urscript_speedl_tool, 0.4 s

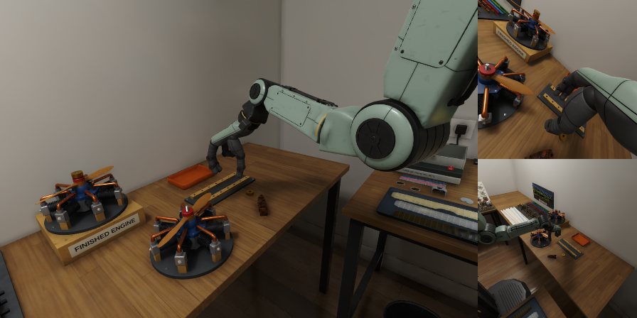R -52 322 701, -1 100 -1, -86 0 52, 62, tips 20 15 149, 30 97 150, 8 97 150, -13 48 80. Base. Camera 475, -2 38 93, 100 5 0

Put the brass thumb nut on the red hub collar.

speedl(in_tool([-0.191, -0.009, 0.143, 0.02, 0.00, -0.26]), a=5)
rq_move(136)
set_thumb([0.000, 0.015, -0.002])
set_index([0.000, -0.017, -0.002])
set_middle([0.000, -0.014, -0.002])
set_ring([0.000, 0.000, -0.005])
set_base([0.000, 0.000, 0.000])
